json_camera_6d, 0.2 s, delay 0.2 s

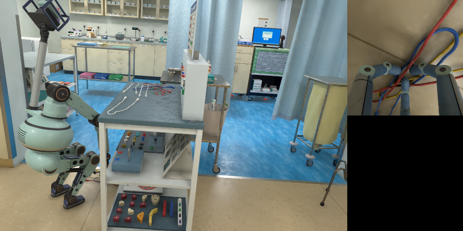R -588 577 2267, -6 94 33, 5 -32 94, 21, tips 0 -19 133, 16 9 132, -16 9 133. Base. Camera 1336, 7 -94 -33
{"arm": {"position": [-0.588, 0.577, 2.267], "rotation": [-0.997, -0.069, 0.024, 0.045, -0.325, 0.945], "gripper": 0.021, "thumb": [0.000, -0.019, 0.133], "index": [0.016, 0.009, 0.132], "middle": [-0.016, 0.009, 0.133]}, "base": [0.000, 0.000, 0.000]}

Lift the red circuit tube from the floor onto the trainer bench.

{"arm": {"position": [-0.589, 0.577, 2.267], "rotation": [-0.997, -0.070, 0.024, 0.046, -0.326, 0.944], "gripper": 0.010, "thumb": [0.000, -0.012, 0.133], "index": [0.012, 0.007, 0.132], "middle": [-0.012, 0.006, 0.133]}, "base": [0.000, 0.000, 0.000]}
